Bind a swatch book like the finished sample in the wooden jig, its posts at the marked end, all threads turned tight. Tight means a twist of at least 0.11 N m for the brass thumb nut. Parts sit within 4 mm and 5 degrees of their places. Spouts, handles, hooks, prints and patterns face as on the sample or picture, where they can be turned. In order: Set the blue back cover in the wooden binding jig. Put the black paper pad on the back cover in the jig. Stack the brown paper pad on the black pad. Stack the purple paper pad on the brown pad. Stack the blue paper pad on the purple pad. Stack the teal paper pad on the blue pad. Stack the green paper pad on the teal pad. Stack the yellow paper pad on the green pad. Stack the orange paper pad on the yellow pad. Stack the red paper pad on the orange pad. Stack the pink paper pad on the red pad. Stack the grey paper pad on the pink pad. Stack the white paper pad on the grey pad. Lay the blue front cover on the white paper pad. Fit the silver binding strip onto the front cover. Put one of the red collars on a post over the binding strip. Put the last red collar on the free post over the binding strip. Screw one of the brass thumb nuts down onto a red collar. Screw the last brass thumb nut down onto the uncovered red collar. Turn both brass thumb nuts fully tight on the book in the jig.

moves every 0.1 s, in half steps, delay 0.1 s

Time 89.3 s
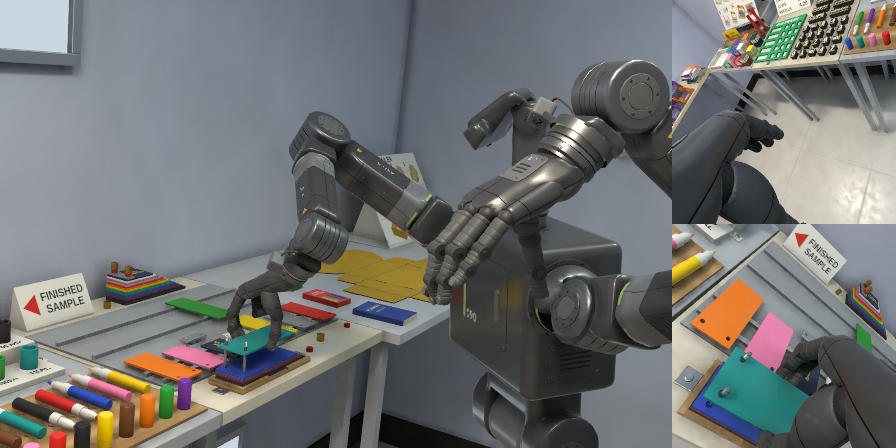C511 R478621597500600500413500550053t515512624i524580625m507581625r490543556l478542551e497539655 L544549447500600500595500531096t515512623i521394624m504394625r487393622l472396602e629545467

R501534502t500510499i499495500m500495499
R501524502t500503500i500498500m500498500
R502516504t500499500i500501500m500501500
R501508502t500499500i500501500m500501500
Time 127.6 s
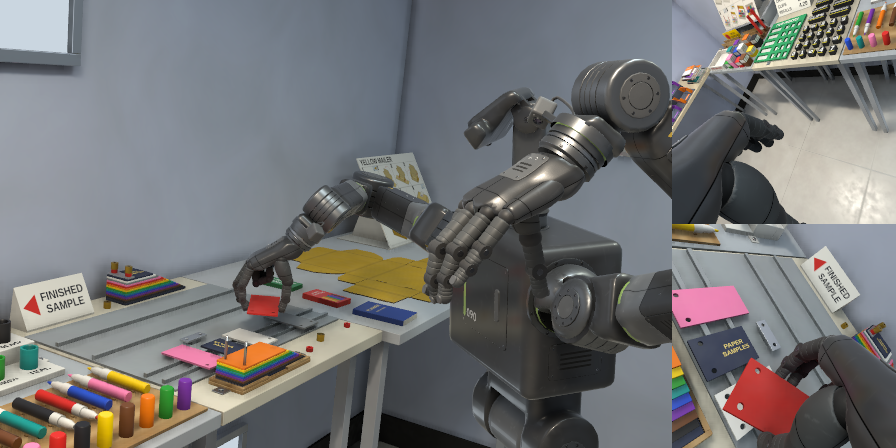C511 R477616634500600500400500504053t515511624i524580625m507580625r490542556l478542551e522566710 L544549448500600500595500531096t515512623i521394624m504394625r487393622l472396602e629545467

R493490414500542500500e398420383
R499490407500540500500
R501488399500540500500
R504488395500536500500t502514499m499493499r500501500
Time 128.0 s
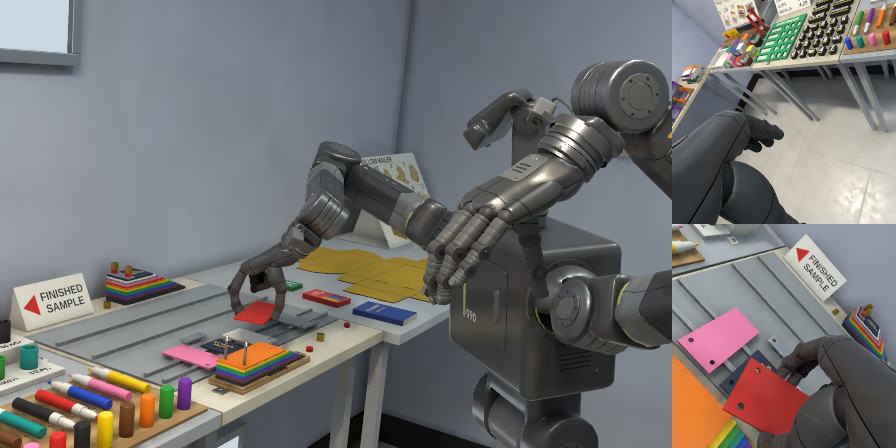C511 R477614616499600501406499533053t515512624i524580625m507580625r490542556l478542551e502552685 L544549448500600500595500531096t515512623i521394624m504394625r487393622l472396602e629546467

R507490396500532500500e448466358
R506492417498524501500e469476388
R505492442498516501500
R504494471
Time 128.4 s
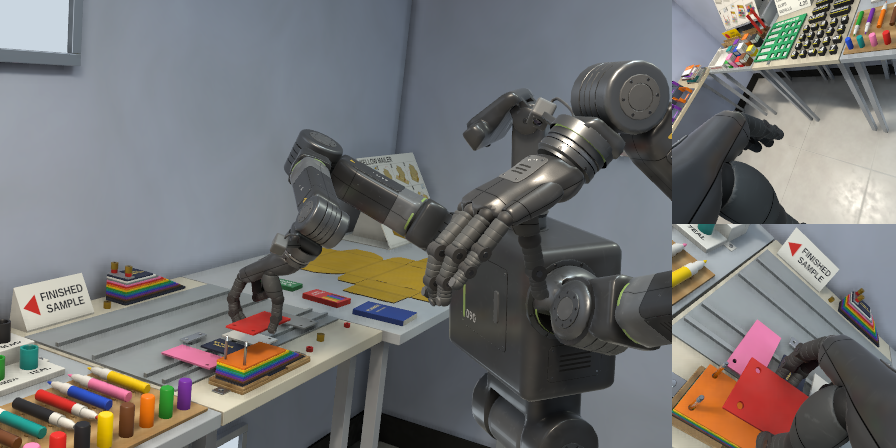C511 R478613598499600501413499549053t516511624i524580625m506580625r490543556l478542551e495547662 L544549447500600500595500531096t515512623i521394624m504394625r487393622l472396602e629546467

hold
hold
hold
hold
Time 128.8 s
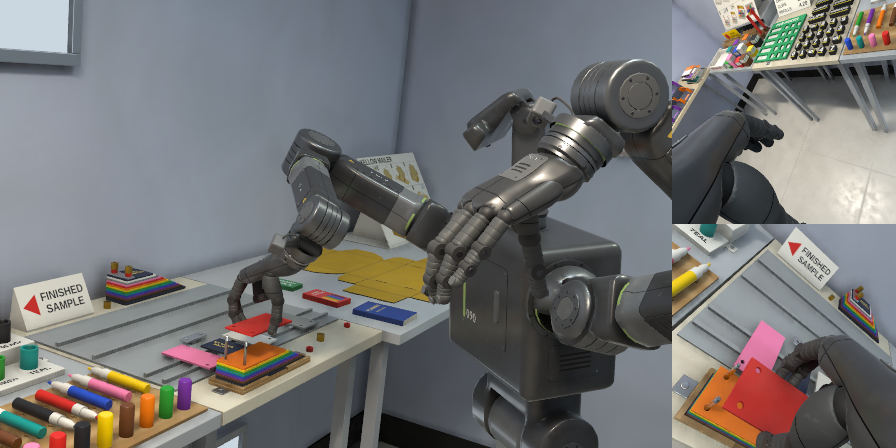C511 R478612597499600500413499550053t516511624i524580625m506580625r490543556l478542551e494547660 L544549448500600500595500531096t515512623i521394624m504394625r487393622l472396602e629545467

hold
hold
R502498504
hold
R500498504
